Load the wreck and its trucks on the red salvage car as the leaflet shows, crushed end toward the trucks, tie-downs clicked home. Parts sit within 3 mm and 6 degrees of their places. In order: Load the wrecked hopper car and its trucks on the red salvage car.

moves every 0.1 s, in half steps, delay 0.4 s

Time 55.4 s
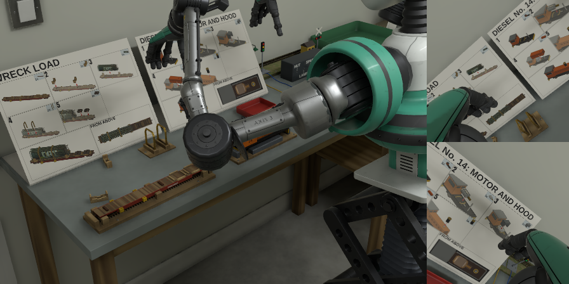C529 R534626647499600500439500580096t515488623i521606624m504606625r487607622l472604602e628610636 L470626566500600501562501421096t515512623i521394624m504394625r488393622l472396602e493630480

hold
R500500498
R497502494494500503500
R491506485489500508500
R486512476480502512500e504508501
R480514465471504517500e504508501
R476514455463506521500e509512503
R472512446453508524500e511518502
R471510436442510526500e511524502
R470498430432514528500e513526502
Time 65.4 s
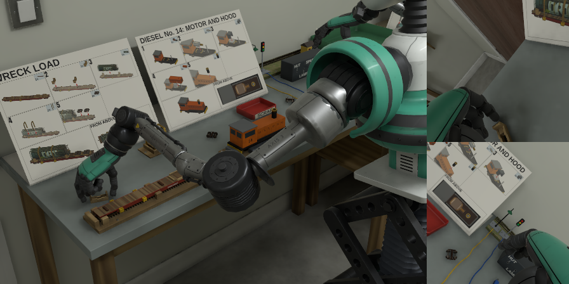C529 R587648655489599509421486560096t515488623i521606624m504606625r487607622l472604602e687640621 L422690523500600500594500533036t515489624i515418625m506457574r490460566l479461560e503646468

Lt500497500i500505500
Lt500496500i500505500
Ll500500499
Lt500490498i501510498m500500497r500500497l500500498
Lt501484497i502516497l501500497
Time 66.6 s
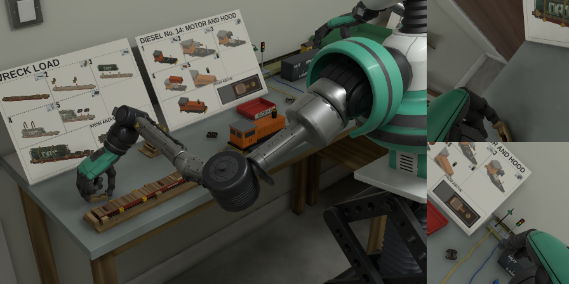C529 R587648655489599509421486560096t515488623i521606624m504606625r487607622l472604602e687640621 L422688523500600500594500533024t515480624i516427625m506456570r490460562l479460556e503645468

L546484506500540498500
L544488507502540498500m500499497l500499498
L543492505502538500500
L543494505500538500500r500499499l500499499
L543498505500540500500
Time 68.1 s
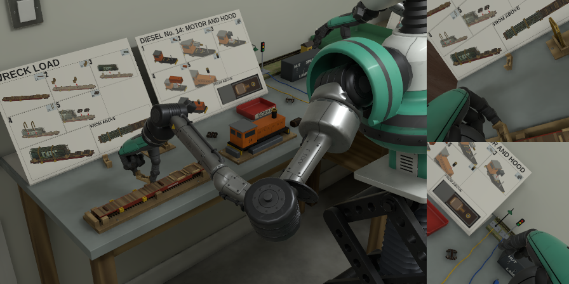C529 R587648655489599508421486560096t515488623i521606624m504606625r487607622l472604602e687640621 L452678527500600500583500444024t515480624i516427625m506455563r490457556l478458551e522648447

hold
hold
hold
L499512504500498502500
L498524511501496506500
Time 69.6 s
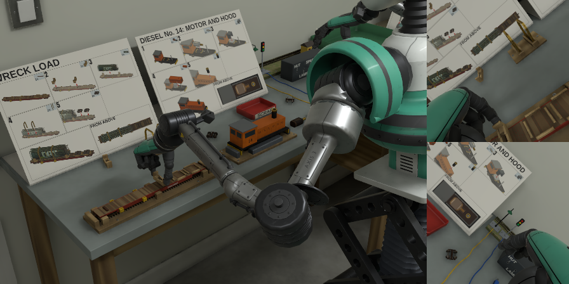C529 R587648655489599509421486560096t515488623i521606624m504606625r487607622l472604602e687640621 L460682530497600500566502425024t516480624i516427625m506455563r490457556l478458551e527649445

Lt502487497i501513497
Lt500495499i500505499
Lt500501500i500499500
Lt500501500
Lt500502500i500498500
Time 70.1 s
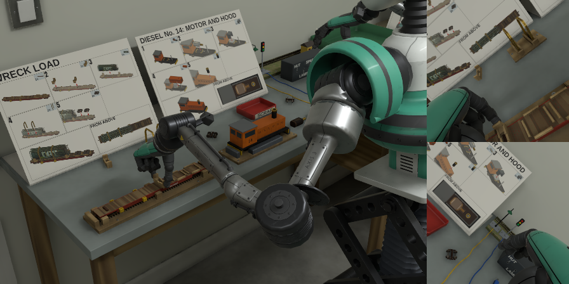C529 R587648655489599509421486560096t515488623i521606624m504606625r487607622l472604602e687640621 L460683530498600501567502426024t516480624i515427625m506455563r490457556l478458551e527649445

Lt500502500i500498500
Lt500505500i500495500m500500502r500501501l500501501
Lt500504500i500496500m500501506r500501502l500500503
Lt500502500m500502507r500502506l500501504
Lm500501507r500501504l501503504
Lm500500505r501503504l501502505
Lr500502503
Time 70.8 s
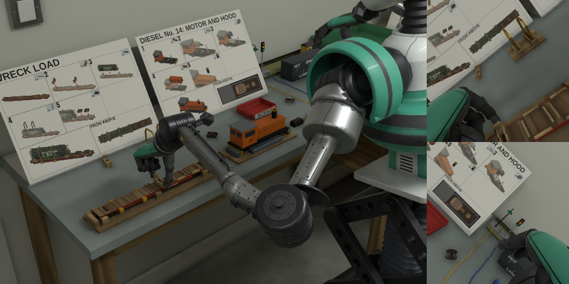C529 R587648655489599509421486560096t515488623i521606624m504606625r487607622l472604602e687640621 L460683530498600501567502426030t515485624i515423625m506455563r490457556l478458551e527649445

Lm500499502r500501503
L500498500l501500502
Lm500500501r500499502
hold
L500494500
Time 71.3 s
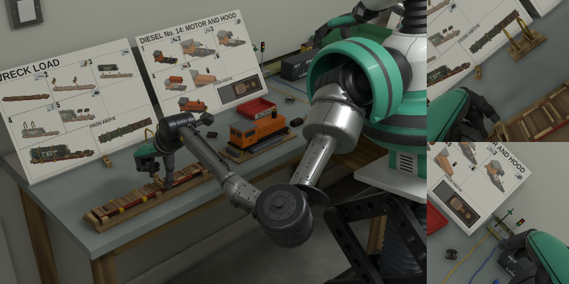C529 R587648655489599509421486560096t515488623i521606624m504606625r487607622l472604602e687640621 L460683530498600501567502426033t515487624i515420625m506457573r490461563l478461558e527649445

L496474503r500499501
L490456510500502500500
L463464535500508500500
L435486560498514498500
L423498570498516498500
L427504570500514500500e413404546
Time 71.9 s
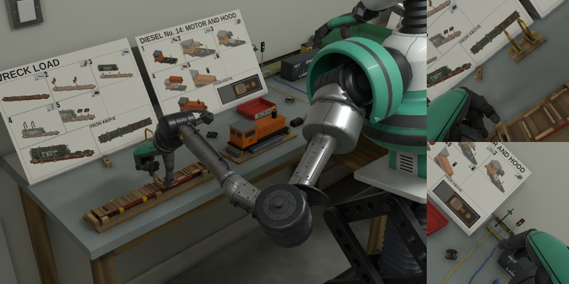C529 R587648655489599509421486560096t515488623i521606624m504606625r487607622l472604602e687640621 L460681530498600501567502426033t515487624i515420625m506457574r490460565l479461560e526649445

L439504559502512502500
L450500537502508502500
L458498526502506502500
L462502529502506502500
L465504532502506500500
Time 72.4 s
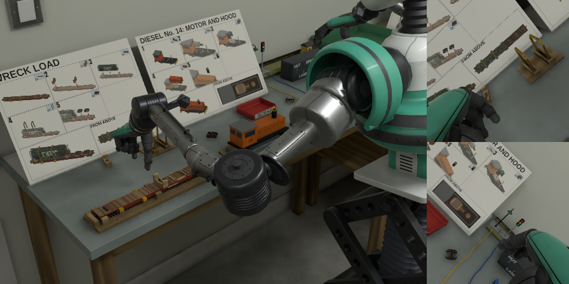C529 R587648655489599509421486560096t515488623i521606624m504606625r487607622l472604602e687640621 L444677546500600500557500418033t515487624i515420625m506457574r490459566l479461560e503628457

L460504537500506500500e490566569
L443504555500510500500e484564604
L433504569500514500500
L438500564500514502500
L457500544498510502500
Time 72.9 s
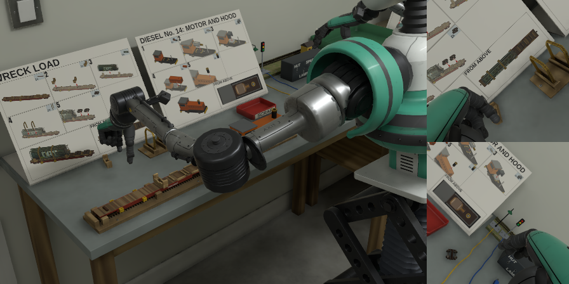C529 R587648655489599509421486559096t515488623i521606624m504606625r487607622l472604602e687640621 L434678553500600500553500415033t515487624i515420625m506457574r490459566l479461560e499633466

L477500520
hold
R502498498
hold
hold
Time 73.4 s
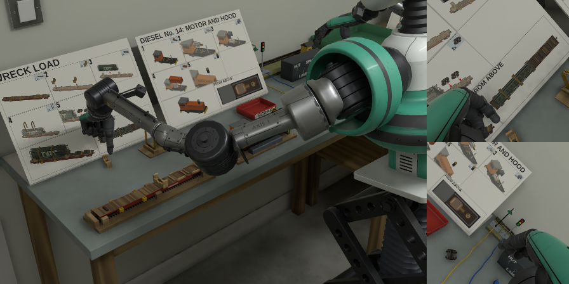C529 R587648656489599509421486560096t515488623i521606624m504606625r487607622l472604602e687640621 L420679567501600500544499410033t515487624i515420625m506457574r490459566l479461560e494640493

L501518496
L503536493500498500500
L503544493
L501538496
L500534498
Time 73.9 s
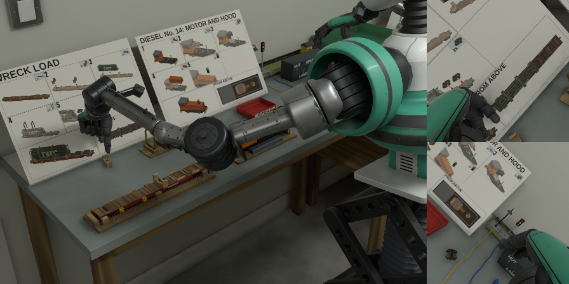C529 R587648655489599509421486560096t515488623i521606624m504606625r487607622l472604602e687640621 L419679567500600500544500410033t515487624i515420625m506457574r490459566l479461560e494640495

L500528500
L502516500
L502506500
hold
hold
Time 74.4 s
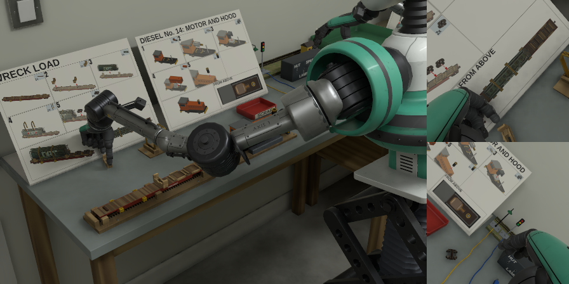C529 R587648655489599509421486560096t515488623i521606624m504606625r487607622l472604602e687640621 L419688566500600500544500410033t515487624i515420625m506457574r490459566l479461560e495643494

Lt500495500i500505500
hold
Lt500495500i500505500
Lt500496500i500505500
Lt499500500i500502500
Lt500495499i500506499m500500499r500500499l500500499
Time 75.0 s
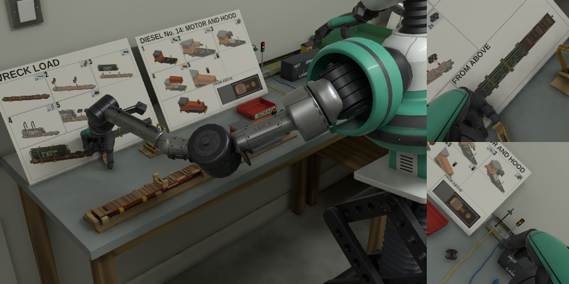C529 R587648655489599509421486560096t515488623i521606624m504606625r487607622l472604602e687640621 L420690566500600500544500410032t515486624i515421625m506457574r490459566l479461560e495644494

Lt501488498i501512498m500500497r500500497l500500497
Lt502482496i502516496
L500490500m500500497r500500497l501500497
L500476500t501482496i502517496m500500497r500500497l501499497
L502462486502498500500m500500497
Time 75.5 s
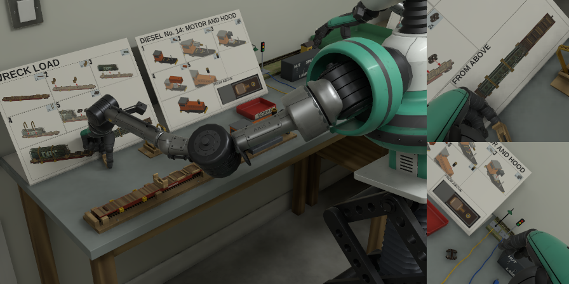C529 R587648655489599509421486560096t515488623i521606624m504606625r487607622l472604602e687640621 L420690566500600500544500410025t515482624i515426625m506457574r490460565l479461559e495644494

L506456462500494500500t501483497m500500497r500500497l500500498
L511460435500492500500m500500497l500500498
L514468416500490500500m500500497r500499497l500500498
L516480404500490500500
L517486402500490500500m500500497l500499498
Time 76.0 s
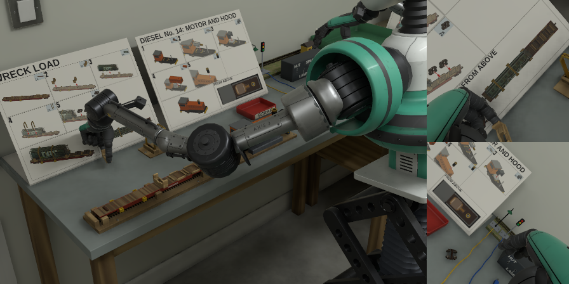C529 R587648655489599508421486560096t515488623i521606624m504606625r487607622l472604602e687640621 L420685564500600500545500411023t515480624i515427625m506457569r490460561l479460555e495643493

L518492406500490498500m500499498r499499498e527460408
L517494412502490498500e534490429
L515498412500490500500e544528448
L516500404500490500500e551542455
L515500400500488498500e552540461
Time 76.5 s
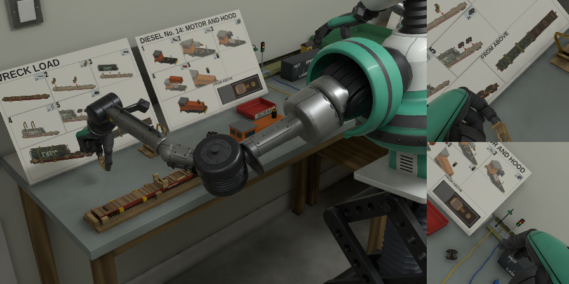C529 R587648655489599508421486559096t515488623i521606624m504606625r487607622l472604602e687640621 L423679542499600500553501415024t515480624i515427625m506456564r490459557l479460552e499637469

L515498398500488498500
L514498406498490498500
L512498427498492500500
L508498450498494500500
L504500475
